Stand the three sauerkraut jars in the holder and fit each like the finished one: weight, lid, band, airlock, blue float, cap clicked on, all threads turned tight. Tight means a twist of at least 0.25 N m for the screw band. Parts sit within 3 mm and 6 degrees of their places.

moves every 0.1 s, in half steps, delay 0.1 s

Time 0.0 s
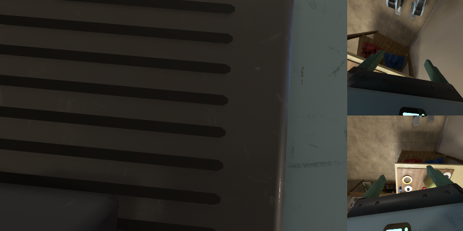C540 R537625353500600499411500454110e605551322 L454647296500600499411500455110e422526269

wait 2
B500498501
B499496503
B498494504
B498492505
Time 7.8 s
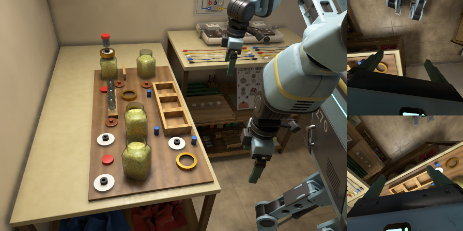C540 R559625470501600500491500400110e623551510 L564647370501600500490500400110e569526328

B507476509
B507474510
B507473511
B508471512
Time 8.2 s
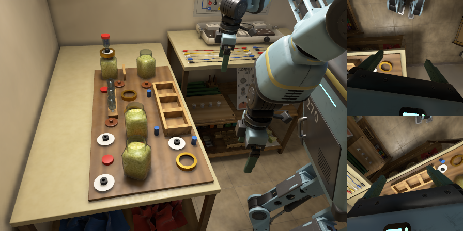C540 R554625480501600500494500400110e616551521 L562647379501600500493500400110e568526337

B509469512
B509467513
B509466514
B510465514
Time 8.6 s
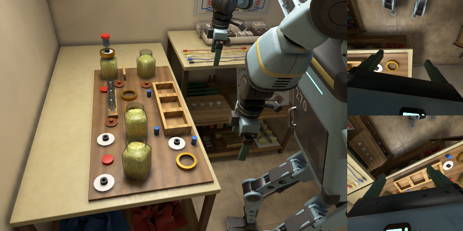C540 R548625490501600500498500400110e608551535 L559647390501600500497500400110e567526349

B511464514
B511463515
B510462515
B510462515
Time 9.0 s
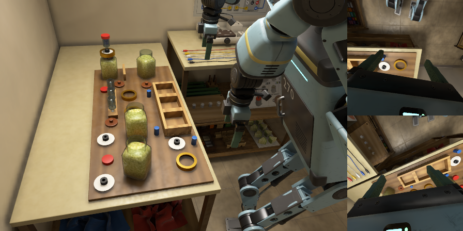C540 R538625504501600500503500400110e597551550 L555647405501600500502500400110e565526363

B511461515
B511461516
B511461516
B511461515
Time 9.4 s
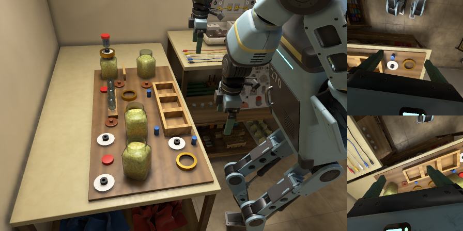C540 R530625515501600500507500400110e585551566 L550647417501600500506500400110e562526377

B511462515
B511463515
B510463515
B510464514
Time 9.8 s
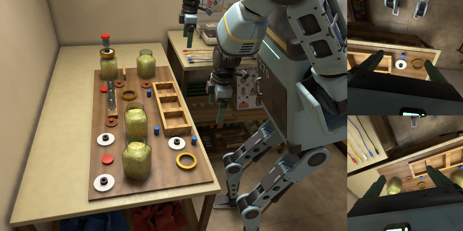C540 R519625529501600500512500401110e573551580 L545647431501600500512500401110e559526390

B510465514
B509466513
B509468513
B509470512
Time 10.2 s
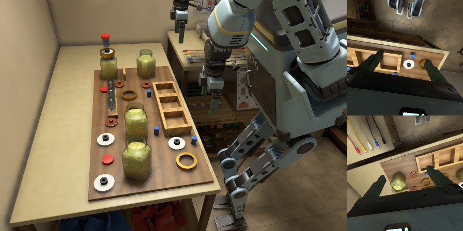C540 R510625539501600500516500401110e562551593 L539647442501600500516500401110e555526403

B508472511
B507473511
B507475510
B506478509
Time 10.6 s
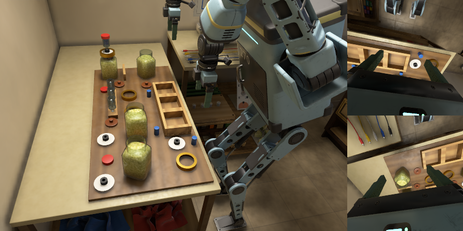C540 R502625547501600500520499402110e552551602 L535647451501600500519500402110e552526412

B505480508
B505482507
B504485506
B503487505
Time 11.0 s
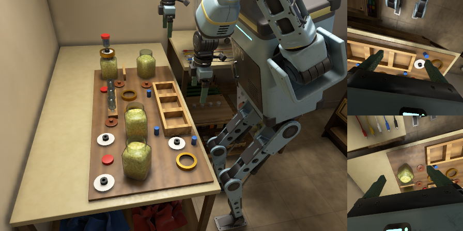C540 R498625551501600500521499402110e546551608 L532647456501600500521500402110e550526418

B503490504
B502493503
B501495502
hold
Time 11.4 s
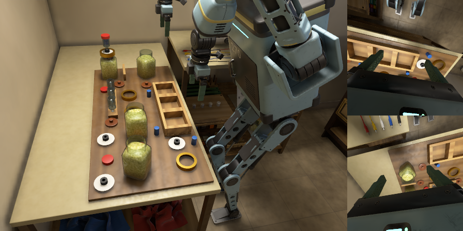C540 R496625553501600500522500403110e543551611 L531647459501600500522500402110e549526421

hold
hold
hold
hold
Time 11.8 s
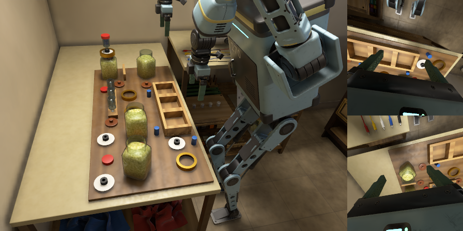C540 R496625553501600500522500403110e543551611 L531647458501600500522500402110e549526421

hold
hold
hold
R499498504500502500500
R498498508497504501500
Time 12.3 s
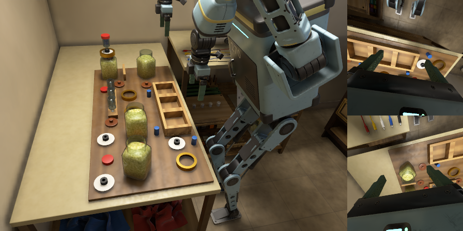C540 R496625553501600500522500402110e543551611 L531647459501600500522500402110e549526421

R497498510497506501500
R498498514497506501500e511504506
R497496516496508501500
R495496515496508501500
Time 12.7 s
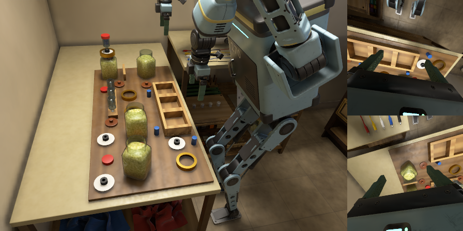C540 R495624556500600498518498402110e546553614 L531647459501600500522500402110e549526421

R494498517496510501500
R496498520494512500500e520514515
R495498522493512502500
R495498522491512501500
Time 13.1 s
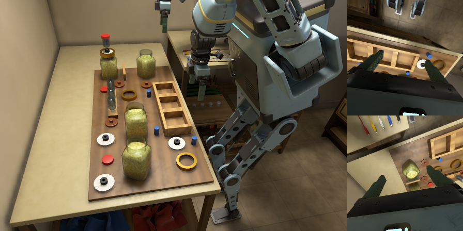C540 R494624560499600493510493401110e550557617 L531647459501600500522500402110e549526421

R496500520492512499500
R494502517490512499500
R493504515489510501500
R494506513487510500500
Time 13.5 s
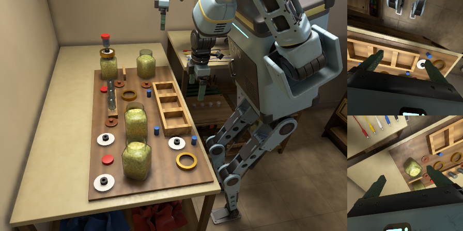C540 R493624564498599485501485401110e553565621 L531647459501600500522500402110e549526421

R494508511488510498500e510538514
R494508506488510498500e505544512
R491510501486508498500e503546511
R491512495486506498500e496546507
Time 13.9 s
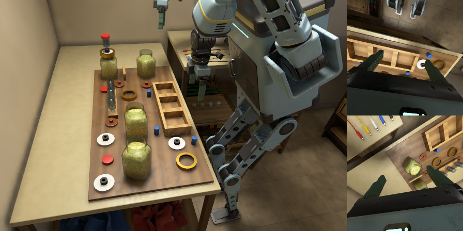C540 R491626565498597474493474404110e555574624 L531647459501600500522500402110e549526421

R490512491487504496500e490550505
R488512486487502496500e483548501
R486510479487500496500e477546499
R486510472489498496500e474544496
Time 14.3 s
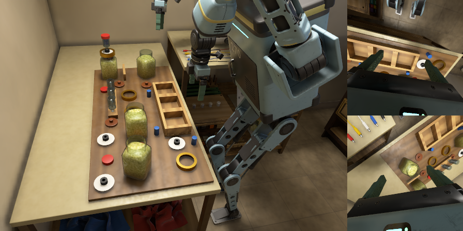C540 R488628562500594465490465407110e552585625 L531647459501600500522500402110e549526421

R485506470489496496500e470540495
R484508465490494497500e465534491
R483502463492492498500e461528485
R482500458494490498500e456524481
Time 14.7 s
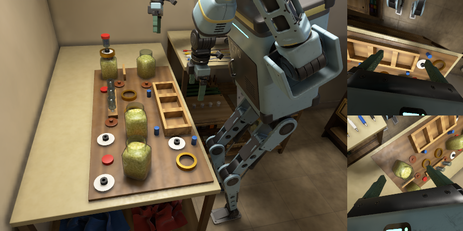C540 R485629554504591458493459409110e544592622 L531647459501600500522500402110e549526421

R483498456497490497500e452516478
R483494456499490497500e451508476
R483490456500488500500e452502474
R485490457502488501500e450496471
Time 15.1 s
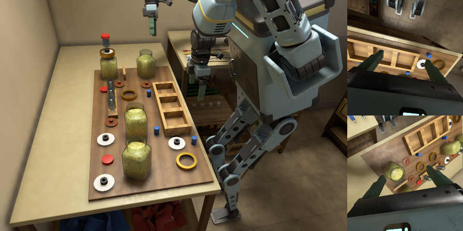C540 R481629546509590457499457410110e534595617 L531647459501600500522500402110e549526421

R484488459504488499500e454488472
R485484462506488500500e455482471
R485480463510488503500e457476469
R487482468511490504500e461474471
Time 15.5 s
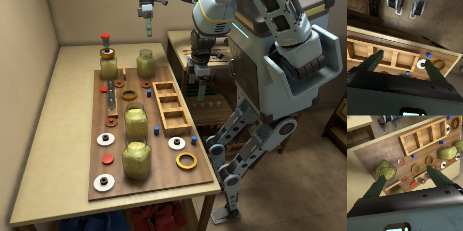C540 R478625537513592462508461408110e523591610 L531647459501600500522500402110e549526421

R486478472511490504500e464468469
R487478477513492504500e471466474
R488476479513492506500e473462472
R489478484513494506500e477464474
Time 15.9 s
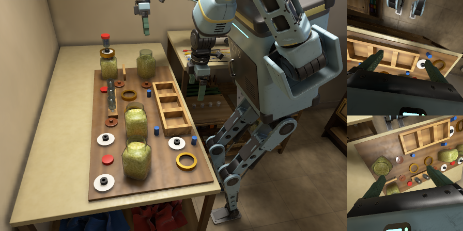C540 R475621531512595473516471406110e516583604 L531647459501600500522500402110e549526421

R488476486515494507500e481462475
R489476490515496505500e483456474
R490476492513498504500e490460480
R489476494513498506500e492464480
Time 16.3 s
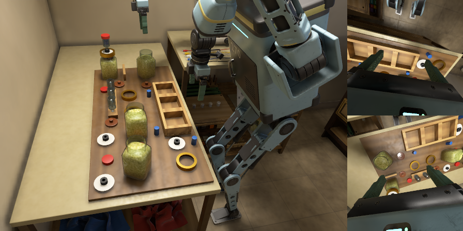C540 R472616528509598484521482404110e513575598 L531647459501600500522500402110e549526421

R490478497513498506500e495466484
R490478499511498506500e495466484
R492482499511500506500e499470483
R494482500509500505500e498476487
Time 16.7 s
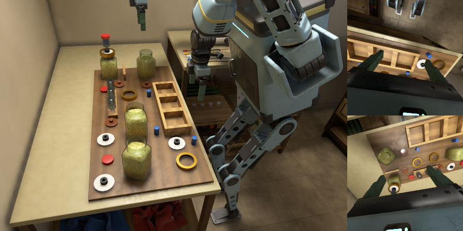C540 R470610528503600494522493403110e512567595 L531647459501600500522500402110e549526421

R495484503509500505500e498478487
R495488503507500504500e501482492
R496490501505500504500e504482495
R497494501
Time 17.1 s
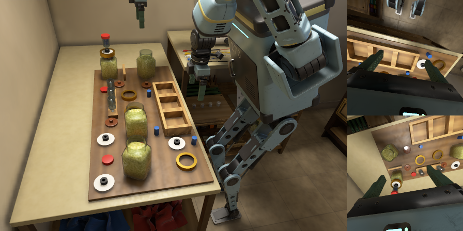C540 R469607528500600499523499403110e512563592 L531647459501600500522500402110e549526421

R500496500
hold
hold
hold
